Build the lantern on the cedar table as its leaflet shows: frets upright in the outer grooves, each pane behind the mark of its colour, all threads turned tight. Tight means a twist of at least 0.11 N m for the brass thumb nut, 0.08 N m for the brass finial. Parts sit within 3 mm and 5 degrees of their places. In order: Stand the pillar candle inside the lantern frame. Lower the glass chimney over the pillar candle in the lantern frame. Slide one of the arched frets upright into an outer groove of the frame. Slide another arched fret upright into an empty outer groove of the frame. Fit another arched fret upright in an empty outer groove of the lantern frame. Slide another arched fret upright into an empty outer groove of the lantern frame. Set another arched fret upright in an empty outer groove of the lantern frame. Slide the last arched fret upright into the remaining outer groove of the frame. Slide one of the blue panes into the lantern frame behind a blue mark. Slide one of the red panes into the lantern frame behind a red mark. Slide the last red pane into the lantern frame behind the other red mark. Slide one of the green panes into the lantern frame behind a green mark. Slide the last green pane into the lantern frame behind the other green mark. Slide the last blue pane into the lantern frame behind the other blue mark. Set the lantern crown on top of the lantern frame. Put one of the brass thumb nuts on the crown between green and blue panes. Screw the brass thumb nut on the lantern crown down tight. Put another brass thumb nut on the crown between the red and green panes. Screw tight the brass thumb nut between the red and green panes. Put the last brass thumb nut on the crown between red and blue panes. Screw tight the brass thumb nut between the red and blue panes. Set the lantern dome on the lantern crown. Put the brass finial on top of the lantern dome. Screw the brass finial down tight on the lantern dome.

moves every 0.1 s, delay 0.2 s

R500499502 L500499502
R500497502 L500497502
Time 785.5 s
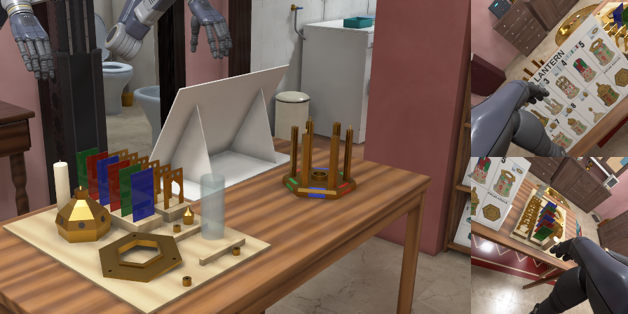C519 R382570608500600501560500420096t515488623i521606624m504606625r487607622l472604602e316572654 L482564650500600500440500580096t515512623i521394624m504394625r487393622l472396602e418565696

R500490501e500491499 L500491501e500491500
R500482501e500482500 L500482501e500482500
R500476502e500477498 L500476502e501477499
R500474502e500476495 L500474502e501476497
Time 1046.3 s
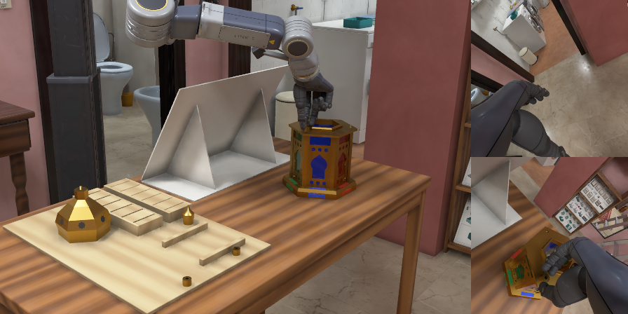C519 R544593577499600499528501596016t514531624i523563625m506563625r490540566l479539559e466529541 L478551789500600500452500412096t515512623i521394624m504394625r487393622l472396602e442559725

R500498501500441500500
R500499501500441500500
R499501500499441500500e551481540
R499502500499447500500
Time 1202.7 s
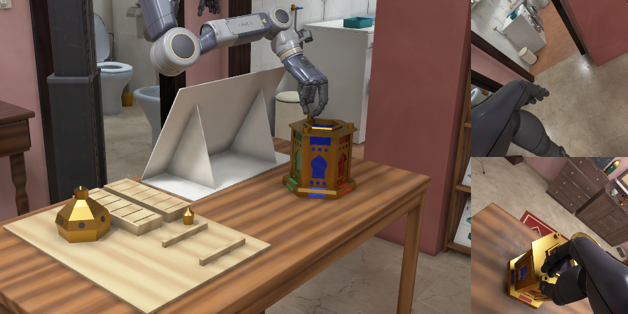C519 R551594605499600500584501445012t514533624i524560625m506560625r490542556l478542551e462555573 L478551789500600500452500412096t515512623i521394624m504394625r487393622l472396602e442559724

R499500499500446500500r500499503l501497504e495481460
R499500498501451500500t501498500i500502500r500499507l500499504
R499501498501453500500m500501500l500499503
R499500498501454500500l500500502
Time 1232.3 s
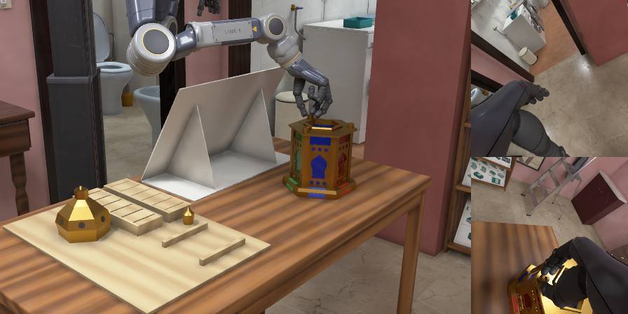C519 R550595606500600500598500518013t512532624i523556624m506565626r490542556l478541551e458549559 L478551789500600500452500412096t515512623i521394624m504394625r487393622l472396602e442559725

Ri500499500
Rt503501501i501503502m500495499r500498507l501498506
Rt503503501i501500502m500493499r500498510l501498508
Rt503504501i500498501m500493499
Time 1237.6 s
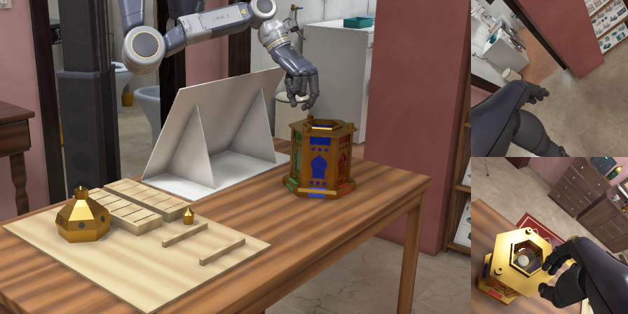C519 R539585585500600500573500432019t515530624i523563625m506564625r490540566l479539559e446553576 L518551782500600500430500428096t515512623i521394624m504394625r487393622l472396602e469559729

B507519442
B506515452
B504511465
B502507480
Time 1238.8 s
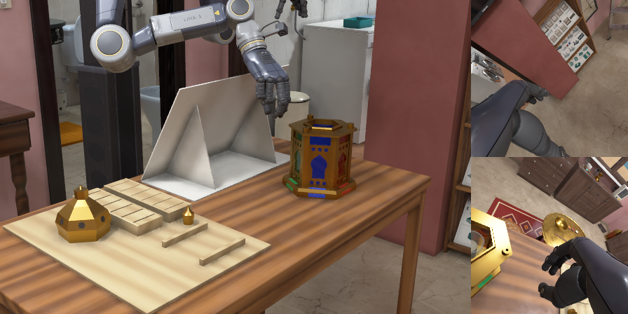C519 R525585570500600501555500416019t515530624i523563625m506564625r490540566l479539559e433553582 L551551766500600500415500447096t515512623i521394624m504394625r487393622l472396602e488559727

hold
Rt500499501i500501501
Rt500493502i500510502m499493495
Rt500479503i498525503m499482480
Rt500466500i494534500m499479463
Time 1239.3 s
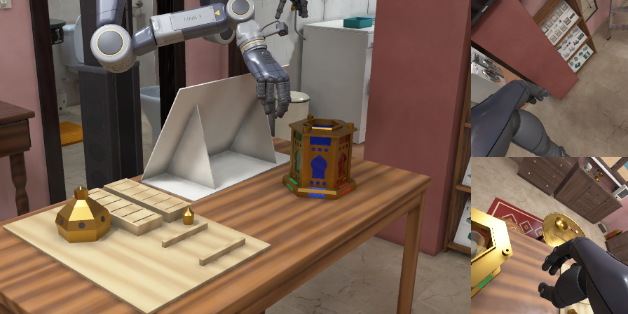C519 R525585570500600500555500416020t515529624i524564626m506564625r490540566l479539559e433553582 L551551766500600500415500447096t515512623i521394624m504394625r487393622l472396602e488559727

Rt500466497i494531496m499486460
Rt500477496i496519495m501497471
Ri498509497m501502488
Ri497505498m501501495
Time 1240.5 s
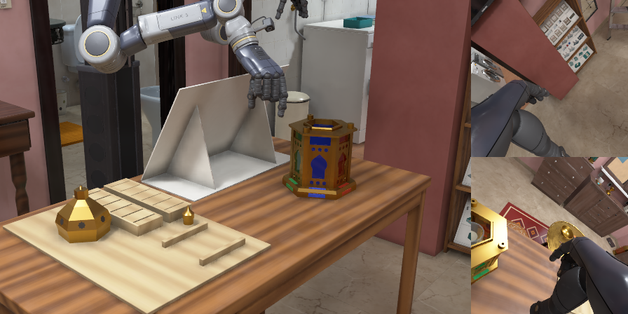C519 R518582564500600500574500433050t515501624i515590625m506544574r490540566l479539559e420553583 L551551766500600500415500447096t515512623i521394624m504394625r487393622l472396602e488558727

R471495474500469500500t500511500i500488500
R470496475500470500500t500510500i500495500
R468498475501470501500t500508500i500495500
R465499474501470501500t500501499i500495499
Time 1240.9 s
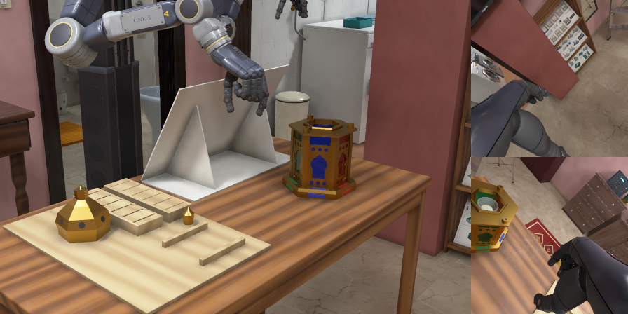C519 R506580553500600500596500472029t515516625i515576625m506544574r490540566l479539559e406546576 L551551766500600500415500447096t515512623i521394624m504394625r487393622l472396602e488558727

R460500473500471500500t500499500i500498500
R456502473500472499500t500502500i500497500
R451505474501473500500t501513498i501489498m500500498r500500498l500500498
R447509476501476500500t500501500i500499500m501500500r499500500l501500500
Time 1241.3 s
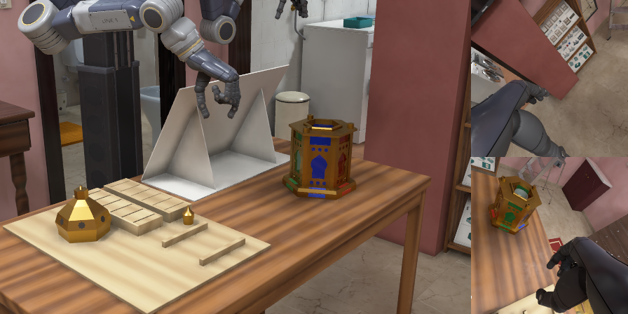C519 R490580542500600500599500515024t515519624i515572625m506543574r490540566l479539559e397537570 L551551766500600500415500447096t515512623i521394624m504394625r487393622l472396602e488558727

R445514479500482500500t500499500m500500501l500500501
R444517482500487500500m500500501r500500501l500500501e486493503
R443518484500489501500e486492502
R443518484500490501500e489493502
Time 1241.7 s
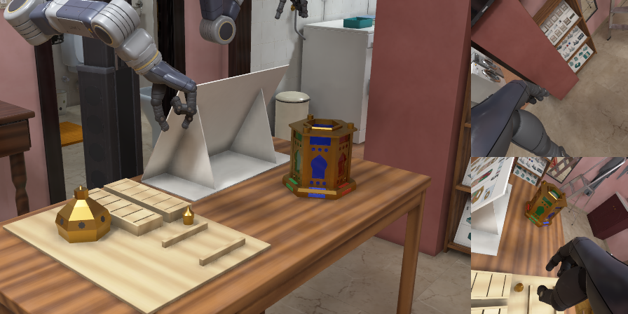C519 R467585531501600500589499545019t515523624i515570625m506543574r490540566l479539559e391533571 L551551766500600500415500447096t515512623i521394624m504394625r487393622l472396602e488558727

R444519484500491500500e492493500
R445519484500491500500
R446519485500491501500
R454519487499493501500
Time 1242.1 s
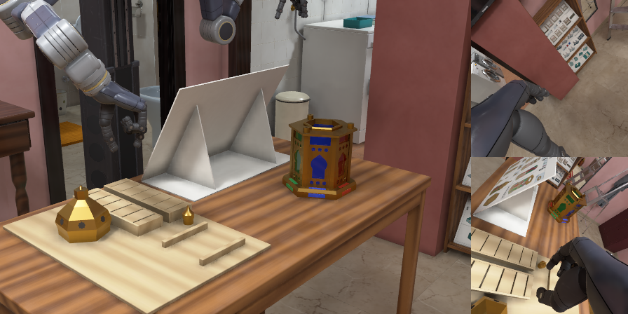C519 R443593524501600501582499557020t515522624i515571625m506543574r490540566l478539559e387530571 L551551766500600500415500447096t515512623i521394624m504394625r487393622l472396602e488559727

R472521492499496501500
R489519498
R497510501500499500500
R499502501
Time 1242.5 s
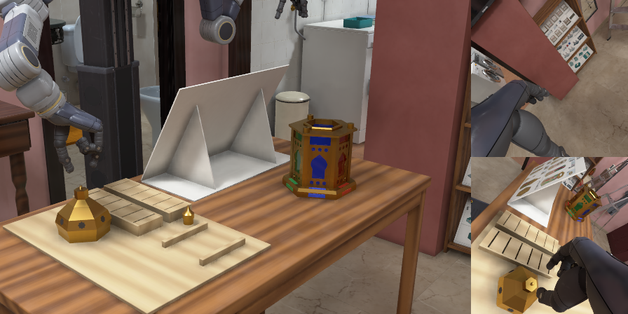C519 R427602519500600500577499564020t515522624i515571625m506543574r490540566l478539559e389530568 L551551766500600500415500447096t515512623i521394624m504394625r487393622l472396602e488559727

hold
hold
hold
hold
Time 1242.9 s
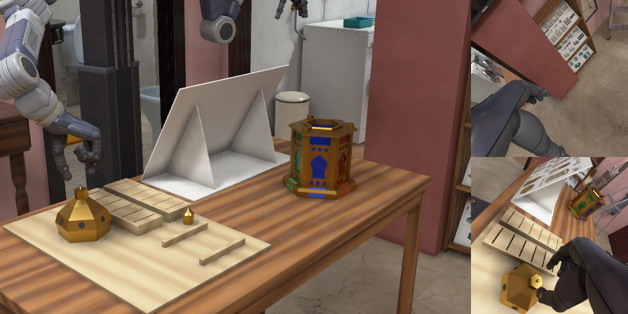C519 R426604519500600500576499564020t515522624i515571625m506543574r490540566l478539559e390530568 L551551766500600500415500447096t515512623i521394624m504394625r487393622l472396602e488559727

R501500501
hold
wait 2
R498511501
R498522501499500501500
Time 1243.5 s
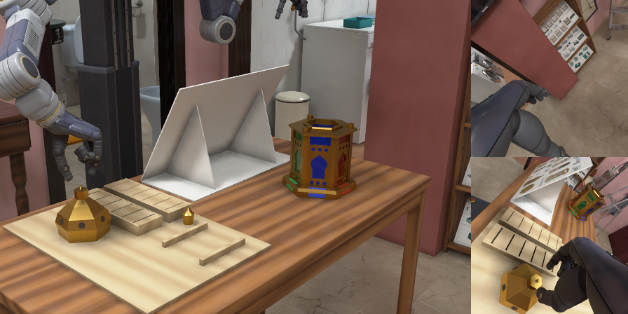C519 R427604519500600500576499564020t515522624i515571625m506543574r490540566l478539559e390530568 L551551766500600500415500447096t515512623i521394624m504394625r487393622l472396602e488559727

R499525501
R499521501
R499513501
hold
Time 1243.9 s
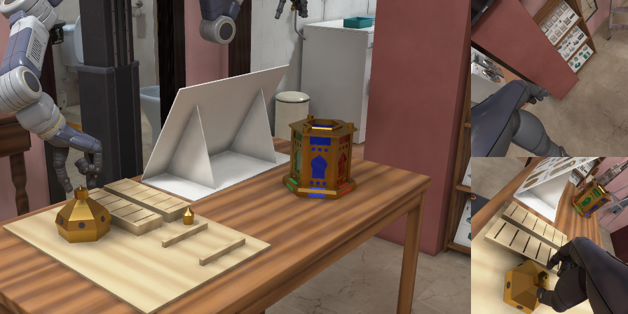C519 R426613519499600500576500565020t515522624i515571625m506543574r490540566l478539559e395532566 L551551766500600500415500447096t515512623i521394624m504394625r487393622l472396602e488559727

hold
hold
Rt500505500i500496500
hold
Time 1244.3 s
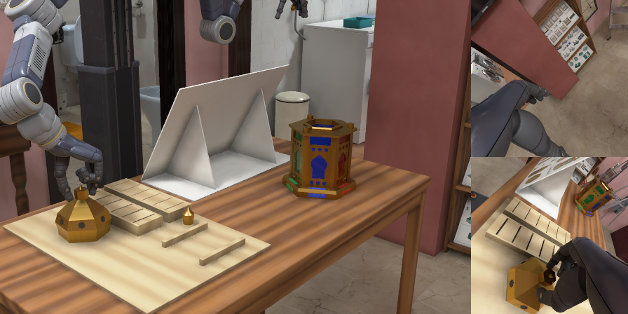C519 R426615519500600500576501564020t515522624i515571625m506543574r490540566l478539559e395532566 L551551766500600500415500447096t515512623i521394624m504394625r487393622l472396602e488559727

Ri500495500
Rt500504500i500495500
Ri500495500
Rt500503500i500495500
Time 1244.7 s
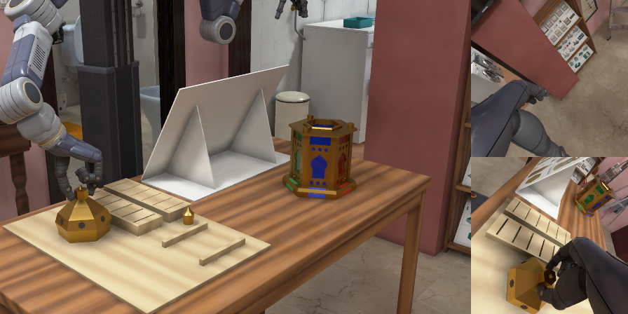C519 R426615519499600500576501564013t515527624i515567625m506543574r490540566l478539559e395532566 L551551766500600500415500447096t515512623i521394624m504394625r487393622l472396602e488559727

Rt500499500i500499499
Rt501505499i501493498m500500499r500500499
Rt501512497i502487496m500500497r500500497l501500497
Rt501517495i502483495
R500494501m500500497r500500497e495495498
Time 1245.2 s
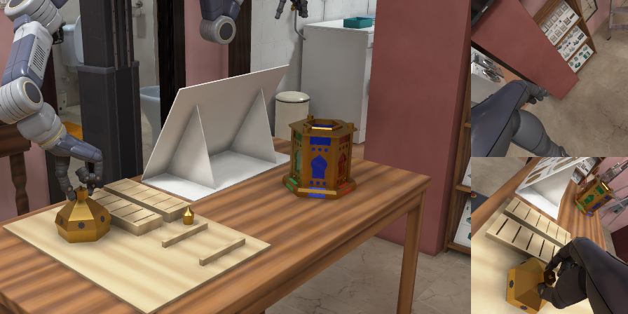C519 R426615519499600500576501564010t515529624i516563625m506543573r490540565l479539559e395532566 L551551766500600500415500447096t515512623i521394624m504394625r487393622l472396602e488559727

R500484501t501517495m500500497r500500497l501501497e489493500
R501468501i503484495m500500497e483493505
R503451503m500500497r500500497e478491508
R516447507m500500497r500500497l500500498e482492507
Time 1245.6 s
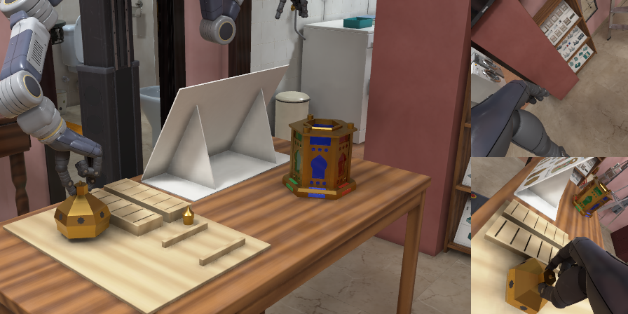C519 R427608519499600500576501565009t515529624i515563625m506544569r490540561l479540555e391530567 L551551765500600500415500447096t515512623i521394624m504394625r487393622l472396602e488559727

R535457514e491497505
R550467519501501500500t502517495m500500497r500501497l500500498e500502502
R556473521501502500500e506504498
R558476521500502499500m500500497l500501499e510504495
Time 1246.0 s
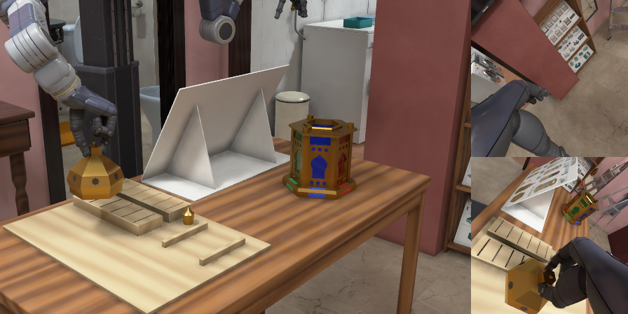C519 R440589524499600500577501564009t515529624i516563625m507544566r490540558l479540553e386528570 L551551766500600500415500447096t515512623i521394624m504394625r487393622l472396602e488559727

R557477522500502499500e514502492
R557476522500502499500m500501498r499501499l500501499e518501488
R557476522500502499500e521499485
R556477522500502499500e524498483
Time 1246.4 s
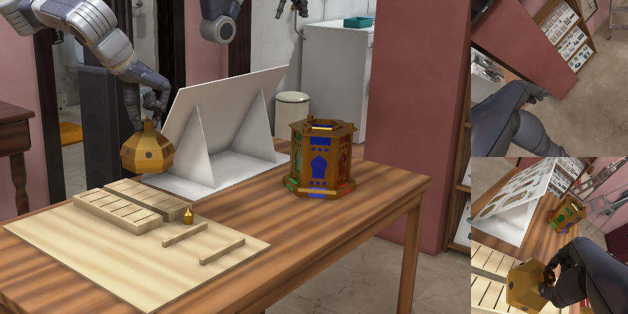C519 R465579533499600500579501562009t515530624i516563625m507544563r490541557l479541552e392529566 L551551766500600500415500447096t515512623i521394624m504394625r487393622l472396602e488558727

R556478523500502500500r500502499l500501500e527496483
R556479525500503500500e530496483
R556481528500504499500e532495485
R555483530500505499500e534496487
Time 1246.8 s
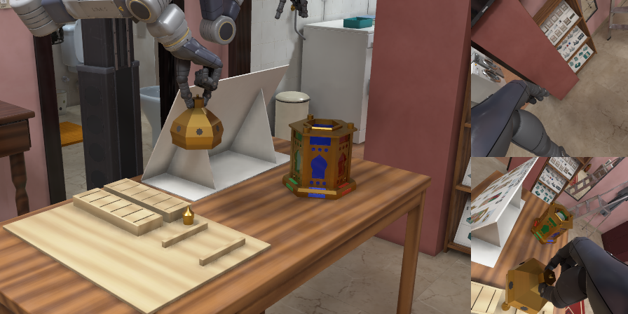C519 R490570543499600500581501559009t515530624i516563625m507545563r490543556l478542551e404528558 L551551766500600500415500447096t515512623i521394624m504394625r487393622l472396602e488559727

R554485532500505499500e536495488
R553487534500506499500e538495490
R553489537499507499500e540495493
R552492539499508499500e542495496
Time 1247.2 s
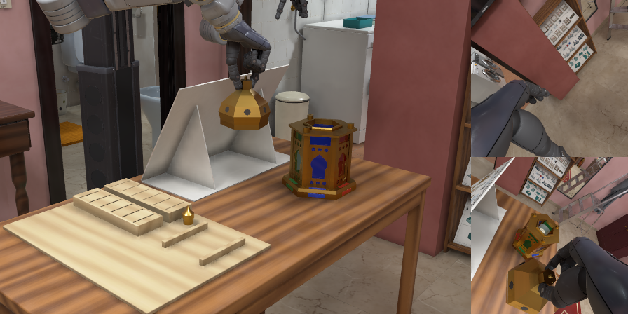C519 R514564556499600500585501553009t515530624i516563625m507545563r490543556l478542551e420525553 L551551766500600500415500447096t515512623i521394624m504394625r487393622l472396602e488559727

R550494540500508499500e544494499
R549495540500508499500t504517495e546493502
R549495540500509499500e549492505
R547502538499509499500e547494510
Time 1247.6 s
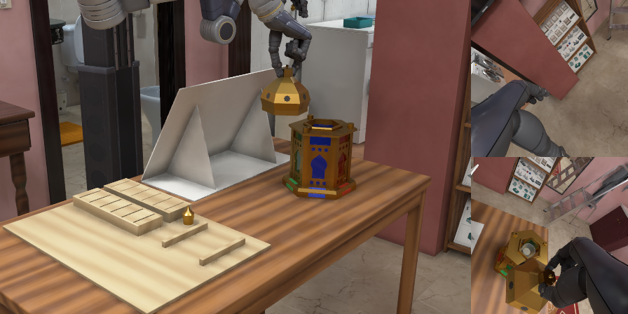C519 R537562574499600500590501543009t515530624i516563625m507545563r490543556l478542551e439522552 L551551766500600500415500447096t515512623i521394624m504394625r487393622l472396602e488558727

R543514535499508499500e543499516
R531523526500505499500e530505516
R514527512500503499500t501517495
R502522502
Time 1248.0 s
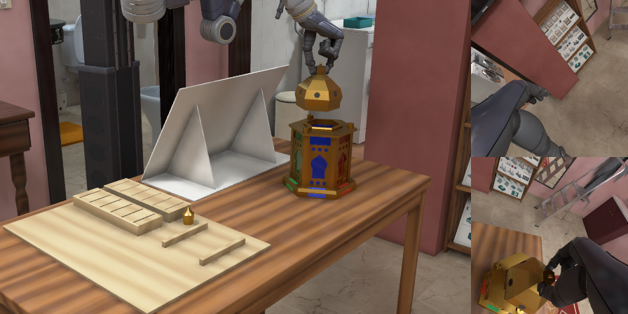C519 R556567589499600500594501533009t517530624i516563625m507545563r490543556l478542551e457522558 L551551766500600500415500447096t515512623i521394624m504394625r487393622l472396602e488559727

hold
R497502498
hold
hold
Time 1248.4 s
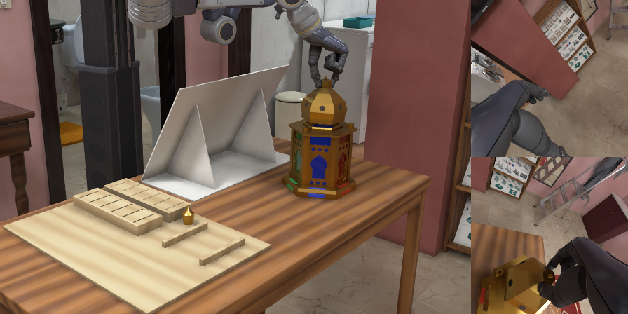C519 R556573590500600500595500532009t517530624i516563625m507545563r490543556l478542551e458524559 L551551766500600500415500447096t515512623i521394624m504394625r487393622l472396602e488559727

hold
hold
R498499499
hold
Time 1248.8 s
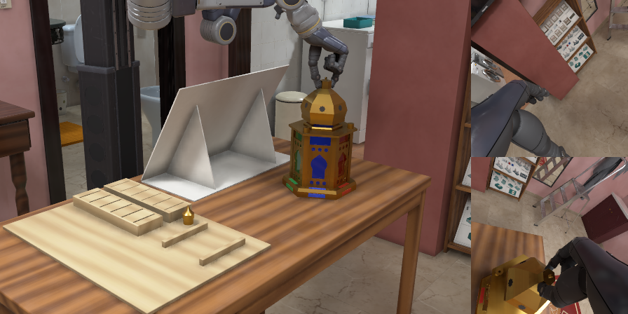C519 R557573589500600500595500532009t517530624i516563625m507545563r490543556l478542551e457524559 L551551766500600500415500447096t515512623i521394624m504394625r487393622l472396602e488559727

hold
R499498500
Rt500516495
R499499500
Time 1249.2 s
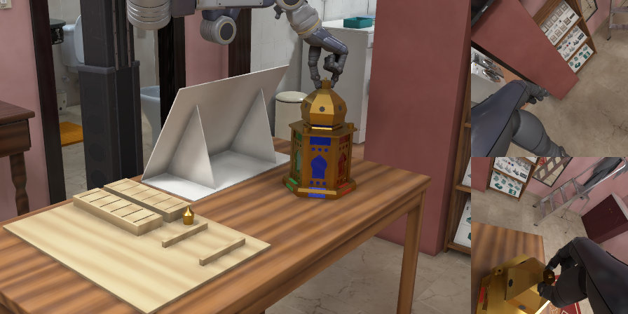C519 R556573589500600500595500532009t517530624i516563625m507545563r490543556l478542551e457525559 L551551766500600500415500447096t515512623i521394624m504394625r487393622l472396602e488559727

R498502500499498499500
R498505500499497499500
R498506500
R499505500
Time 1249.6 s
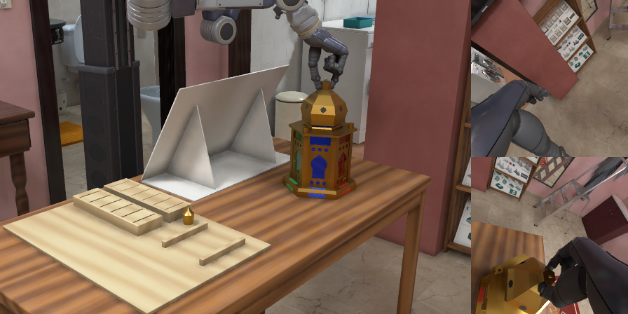C519 R557574589500600499594500534009t516530624i516563626m507545563r490543556l478542551e457525560 L551551766500600500415500447096t515512623i521394624m504394625r487393622l472396602e488559727

R499505501
R498505501
hold
hold
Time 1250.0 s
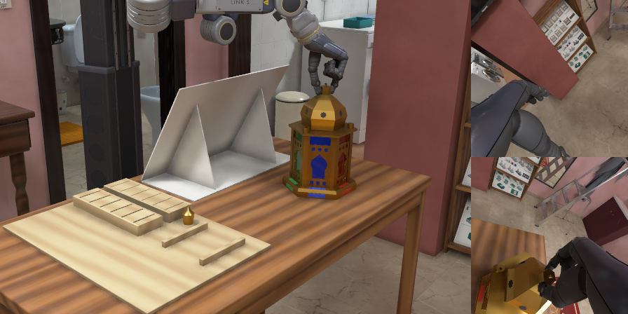C519 R556577589500600499594500534009t516530624i516563625m507545563r490543556l478542551e457526561 L551551766500600500415500447096t515512623i521394624m504394625r487393622l472396602e488559727

hold
R499500500t501512496i501488496
Rt500504499i500496499
Rt500499500i500501500
Rt500498500i500502500
Rt500497500i500503500
Rt500496500i500504500
Rt500496500i500505500m500499505r500498504l501498503
